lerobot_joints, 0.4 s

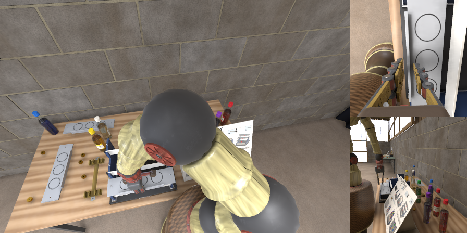R joints -33 -7 47 118 -2 21 -37, 325 189 887, 2 0 -100, 95 -32 2, 22. Torso joints 233. Base. Camera 41 156 1719, 55 -32 -77, -50 -87 0
{"j1.pos": -33.1, "j2.pos": -7.0, "j3.pos": 46.8, "j4.pos": 117.9, "j5.pos": -1.6, "j6.pos": 21.4, "j7.pos": -37.0, "grip.pos": 17, "t1.pos": 233.1, "forward.pos": 0.0, "left.pos": 0.0, "turn_left.pos": 0.0}

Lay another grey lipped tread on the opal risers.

{"j1.pos": -33.0, "j2.pos": -7.7, "j3.pos": 45.7, "j4.pos": 118.1, "j5.pos": -1.4, "j6.pos": 23.3, "j7.pos": -37.2, "grip.pos": 17, "t1.pos": 233.0, "forward.pos": 0.0, "left.pos": 0.0, "turn_left.pos": 0.0}
